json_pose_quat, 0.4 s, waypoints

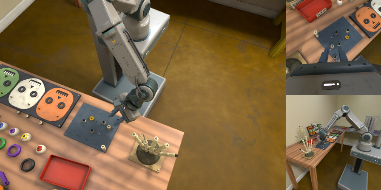R 243 -506 87, -41 -46 -79, -86 49 16, 32. Base. Camera 474 -728 871, -20 43 -88, 88 48 3
{"arm": {"position": [0.243, -0.506, 0.087], "rotation": [0.310, 0.498, -0.805, 0.094], "gripper": 0.032}, "base": [0.000, 0.000, 0.000]}

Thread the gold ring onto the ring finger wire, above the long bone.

{"arm": {"position": [0.146, -0.518, 0.062], "rotation": [0.242, 0.392, -0.882, 0.100]}}
